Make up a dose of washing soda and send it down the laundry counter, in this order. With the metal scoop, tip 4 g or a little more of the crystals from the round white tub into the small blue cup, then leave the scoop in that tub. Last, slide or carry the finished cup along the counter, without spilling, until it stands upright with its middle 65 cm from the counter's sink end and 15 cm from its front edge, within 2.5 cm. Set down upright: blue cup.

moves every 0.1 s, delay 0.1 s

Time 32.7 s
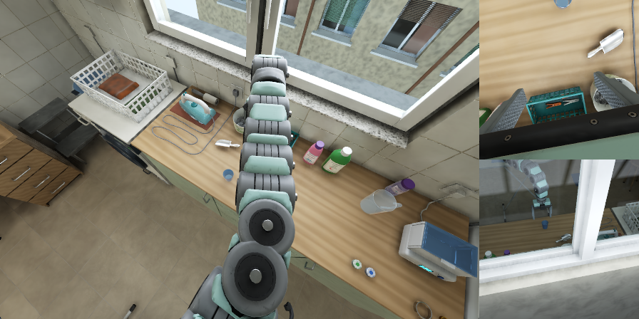C563 R521667378500600500415500553110e516583324

hold
B501499503
B504496509
B509491519
B514487529
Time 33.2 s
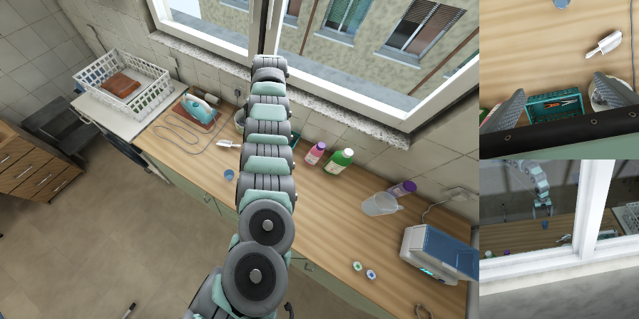C563 R521667378500600500415500553110e516583324

B518483538
B522480546
B526476553
B530474560
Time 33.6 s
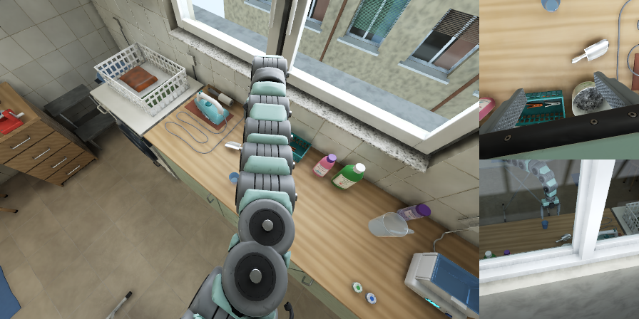C562 R521670375500600500415500553110e516585321

B533472566
B535470571
B537468575
B539467578
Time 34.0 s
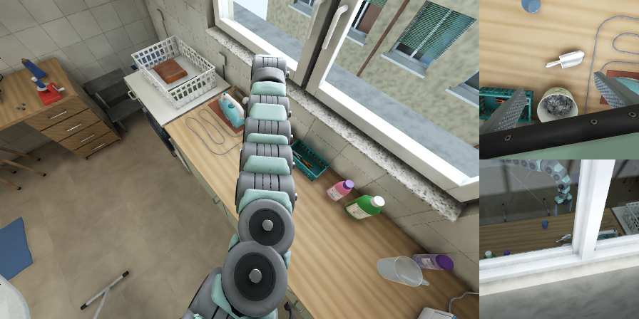C563 R514668379500600500414500551110e512584323

B539466580
B539466580
B539466580
B539467578
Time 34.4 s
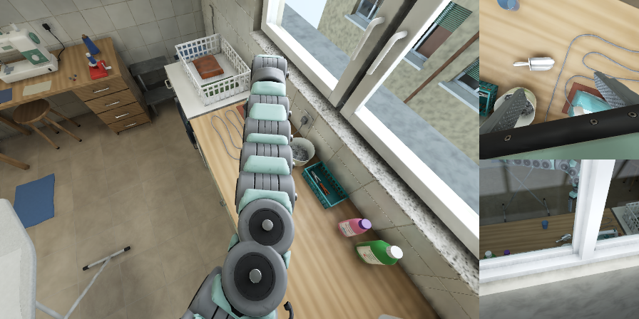C563 R521670378500600500416500554110e516586324

B538468575
B535470571
B532472566
B529474560
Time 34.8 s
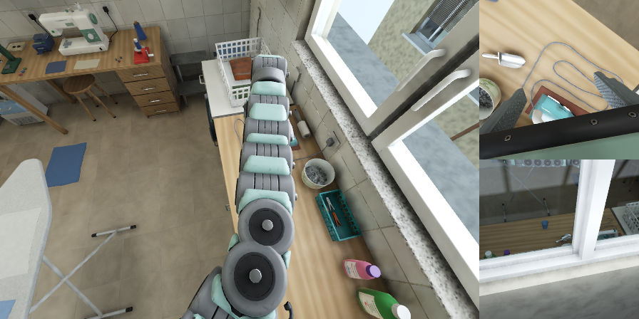C563 R518666379500600500414500551110e516582323

B526477553
B522480545
B518483537
B513487528
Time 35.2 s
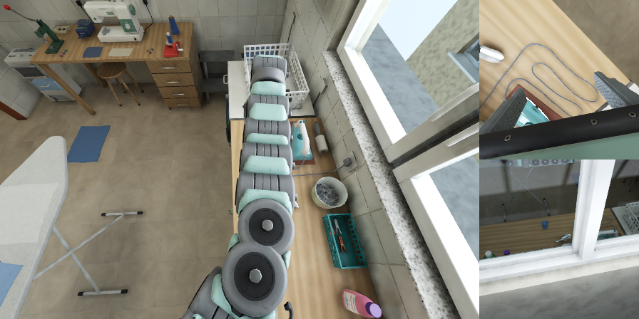C563 R520668377500600500415500553110e515583323

B509492519
B504496510
hold
hold
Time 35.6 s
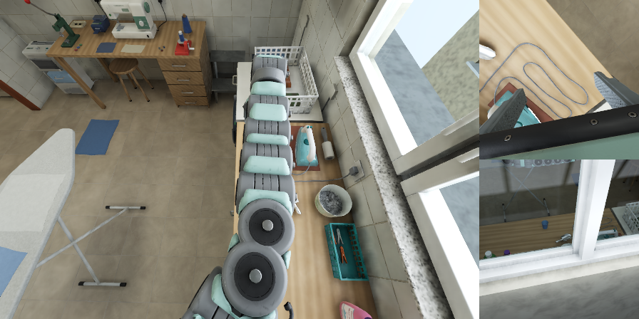C563 R520668377500600500416500554110e515584324

hold
hold
hold
R501501499
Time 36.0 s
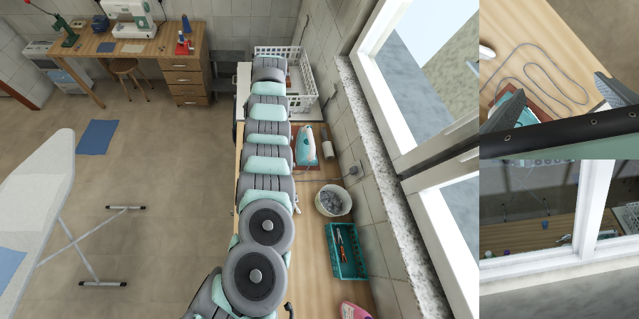C563 R520668378500600500416500554110e515584324

R504504498500502501500
R507507496500504502500
R511510494500506503500
R514514492500508504500
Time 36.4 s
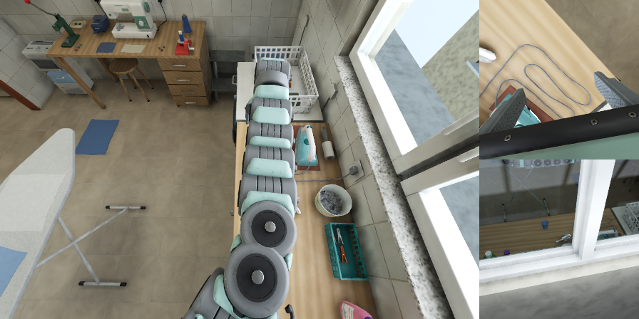C563 R521670377499600500417499556110e517586323

R517518490500510505500
R520521487500512506500e525521487
R523523484500514507500e528522483
R526525482500516507500e530526481
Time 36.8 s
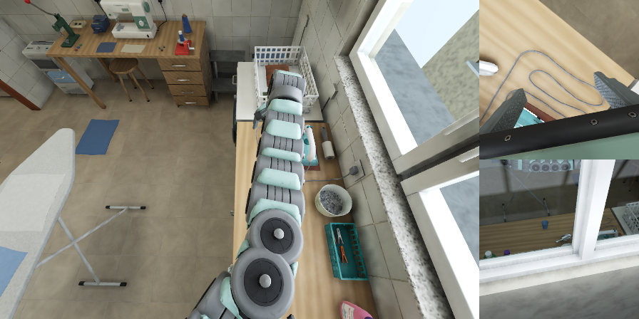C563 R530678372491600501428493569110e525593319

R526528480500517508500e530531477
R526530476500519509500e531535473
R529528475501521510500e532537469
R529529472501522510500e530539464
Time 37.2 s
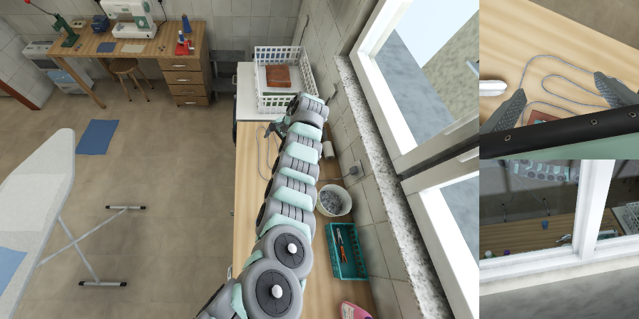C563 R539688364481598503446487583110e538604310

R528530470501522510500e528539462
R527529468501524511500e527539459
R526528467501525511500e522539456
R525528465501525512500
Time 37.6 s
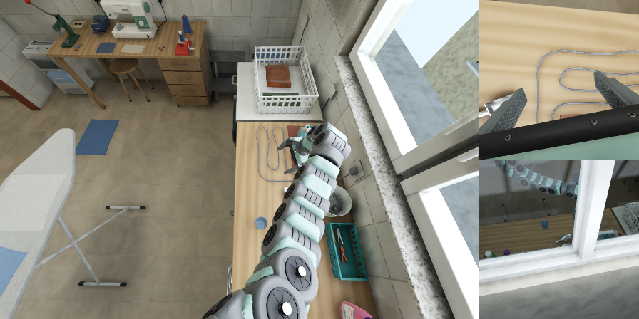C563 R553702349467593514484480597110e550620294

R524525466502525512500
R523525463502526511500
R520523463502526511500
R517521463501525512500
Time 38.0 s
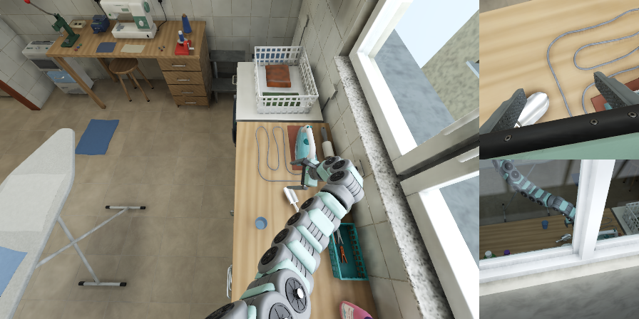C563 R563713334461587530524478595110e556637274

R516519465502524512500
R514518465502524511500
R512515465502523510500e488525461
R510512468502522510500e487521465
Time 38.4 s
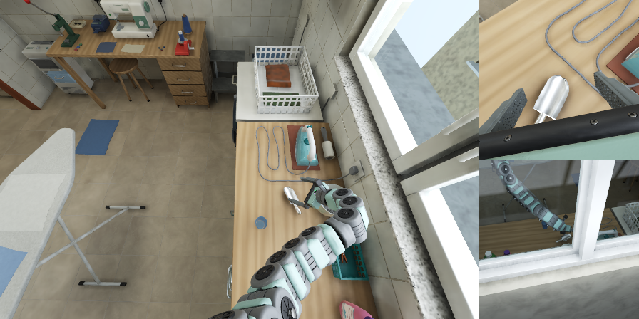C563 R569720319461579546559483579110e555650255

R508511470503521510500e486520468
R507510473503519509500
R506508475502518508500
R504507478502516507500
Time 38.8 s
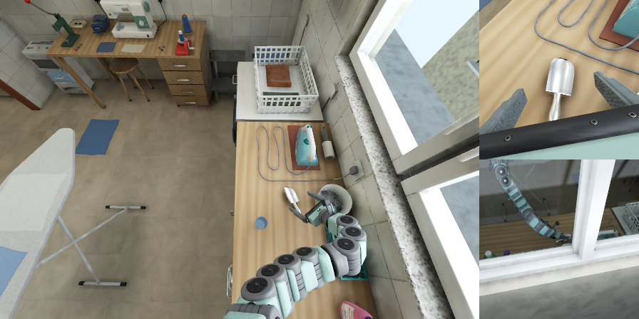C563 R573724307466572560581490557110e549659241

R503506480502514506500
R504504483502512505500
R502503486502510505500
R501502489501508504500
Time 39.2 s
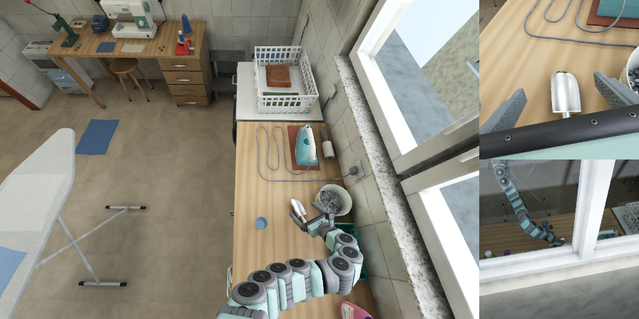C563 R574726299473568569592497540110e543665233

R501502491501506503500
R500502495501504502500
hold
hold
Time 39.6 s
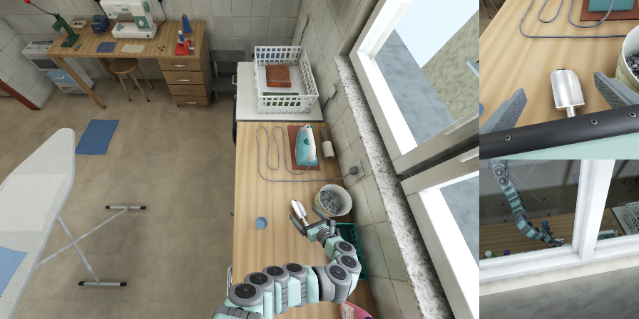C563 R574727295476566571595500532110e540667230

hold
hold
R503501493500501499460
R507502484499502498460
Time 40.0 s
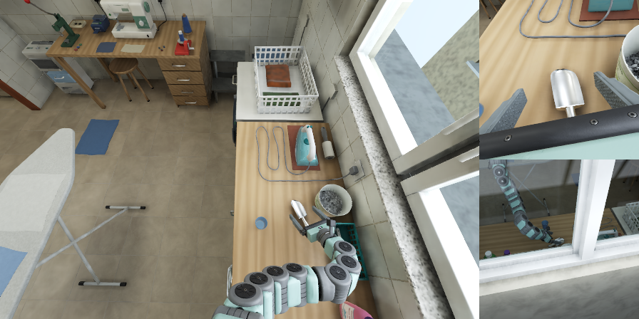C563 R574727295476566572595500532110e540667230

R512503474499502496460
R515503470499502495500
R514506471499502495500
R511509478499501496460
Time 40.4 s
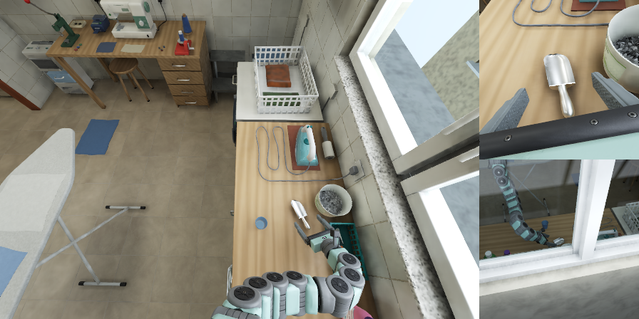C563 R578728286481568571596495529103e539668225

R506514488499501497460
R503517497499501498461
R499518504
R500516505
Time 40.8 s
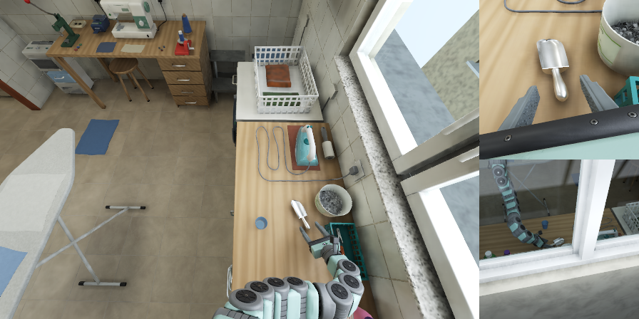C563 R581735280486569571596491528063e539670221

R499512504500500500500
R499507502
R499503501
hold
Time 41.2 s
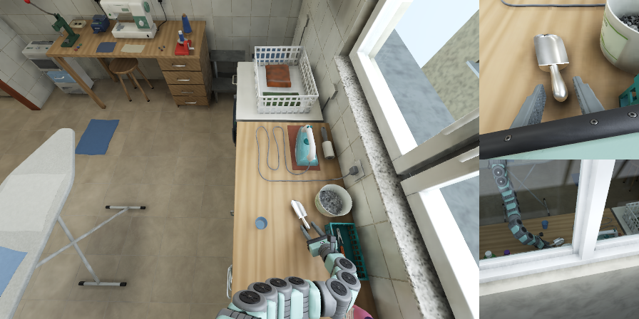C563 R581739282485569571596491528046e541670221

hold
hold
R500501500500500500460
R500501500500500500460
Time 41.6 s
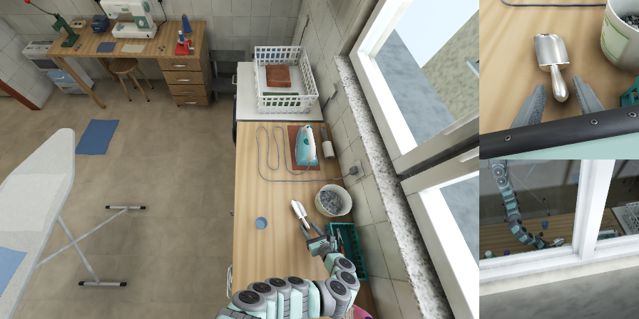C563 R581739282486569571596491528046e540671221

R500500500500500500460
hold
hold
R500500500500500500460
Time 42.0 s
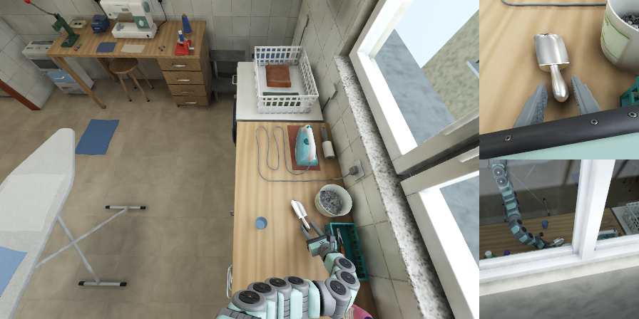C563 R581739282486569571596491528037e540671221

hold
hold
hold
hold
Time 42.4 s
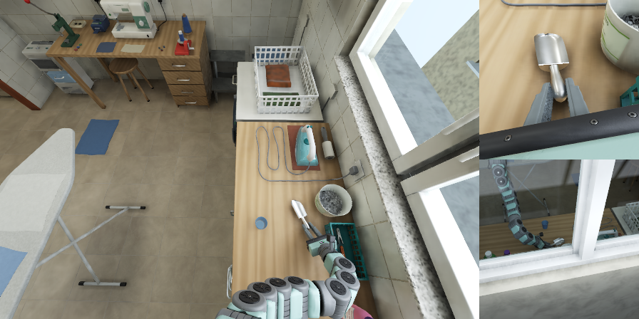C563 R581739282485569571596491528023e540671221

hold
hold
R500496500
R501492500500500499500
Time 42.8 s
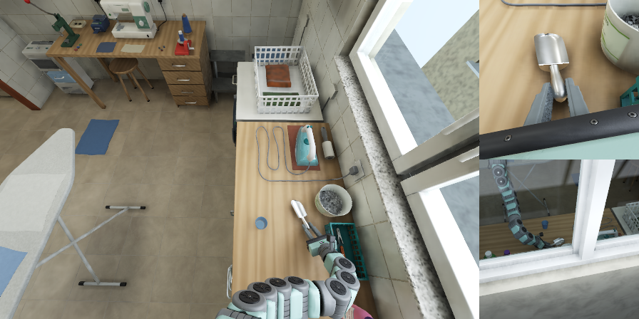C563 R581739282485569571596491528023e540671221

R501485500500501498500
R503478500500502497500
R505470500500503496500
R510463500500504495500
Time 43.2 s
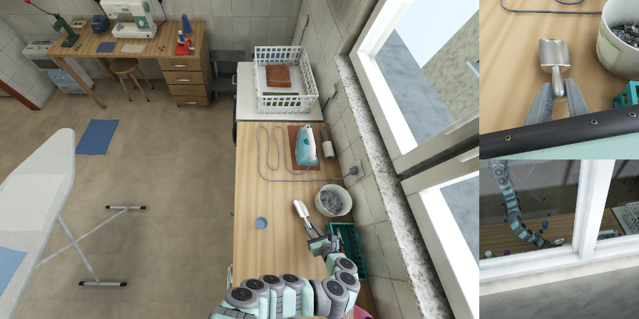C563 R582732281490570570596488526022e536670223

R510460500500505495500
R512459499500506494500
R514459500500506494500
R516462500499507494500
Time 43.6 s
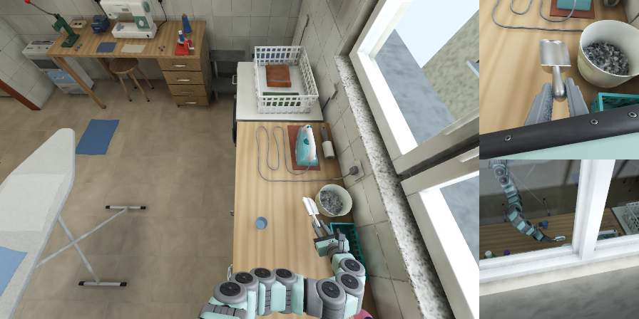C563 R586715281502572570596480518022e531666226

R521467501497510495500
R524474502494512496500
R527480503492514497500
R529486504491515497500
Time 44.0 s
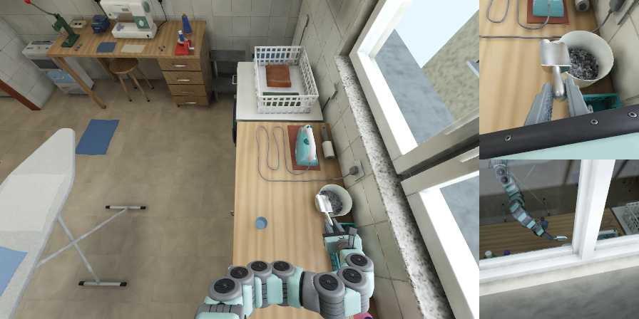C563 R595702281517576563596474505022e529660232

R529491505490515497500
R527494506489513498500
R522496506491510499500
R516498505494508499500
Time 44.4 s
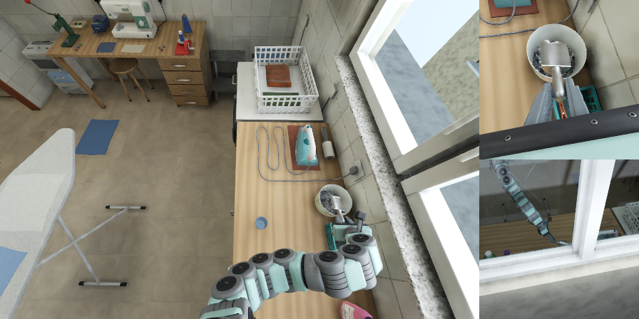C563 R605699282528583549596472492022e532656240

R508499502497504499500
hold
hold
R501500500
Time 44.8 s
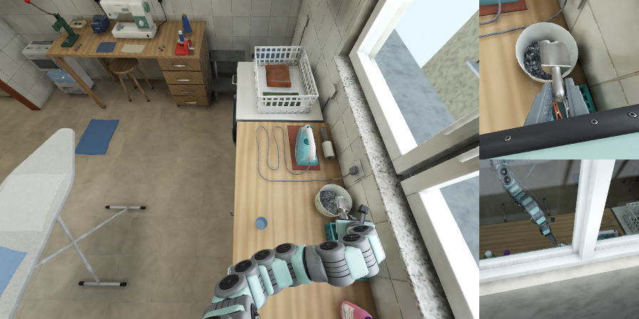C563 R609699284532585542595471487022e534654244

R501500500500500499500
R502500501498498497500
R502502502495496495500
R505503502492493492500
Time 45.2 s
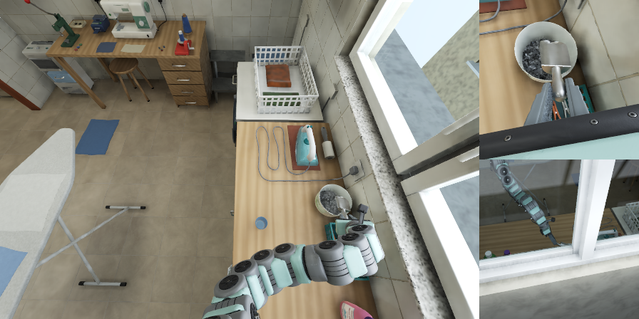C563 R610699284534585540594468490022e534654244

R505504503490491489500
R506504503490490488500
R506504504490489488500
R507505503490489488500
